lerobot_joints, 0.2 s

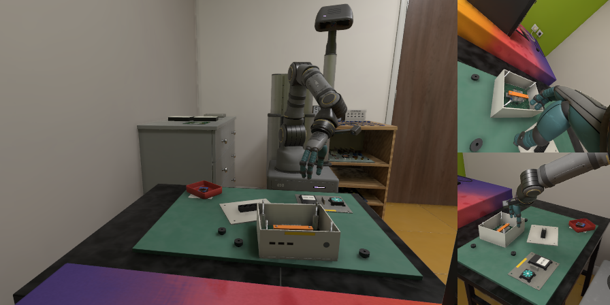R joints -17 6 -1 114 -50 43 82, 502 35 814, 7 -6 -100, 82 -56 9, 56, tips 13 5 105, 20 74 106, 5 74 105. Torso joints 337. Base. Camera 1182 -65 1010, -96 -19 -21, -20 98 0
{"j1.pos": -17.3, "j2.pos": 5.8, "j3.pos": -1.5, "j4.pos": 113.6, "j5.pos": -50.1, "j6.pos": 42.6, "j7.pos": 82.4, "grip.pos": 70, "thumb_x.pos": 12.8, "thumb_y.pos": 5.0, "thumb_z.pos": 104.8, "index_x.pos": 20.3, "index_y.pos": 73.8, "index_z.pos": 105.8, "middle_x.pos": 5.0, "middle_y.pos": 73.7, "middle_z.pos": 105.4, "t1.pos": 336.6, "forward.pos": 0.0, "left.pos": 0.0, "turn_left.pos": 0.0}

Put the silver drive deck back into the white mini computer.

{"j1.pos": -23.2, "j2.pos": 4.3, "j3.pos": 1.6, "j4.pos": 116.7, "j5.pos": -52.9, "j6.pos": 57.3, "j7.pos": 101.6, "grip.pos": 71, "thumb_x.pos": 13.0, "thumb_y.pos": 4.9, "thumb_z.pos": 104.8, "index_x.pos": 20.3, "index_y.pos": 74.0, "index_z.pos": 105.8, "middle_x.pos": 5.0, "middle_y.pos": 73.9, "middle_z.pos": 105.5, "t1.pos": 336.6, "forward.pos": 0.0, "left.pos": -0.1, "turn_left.pos": 0.0}
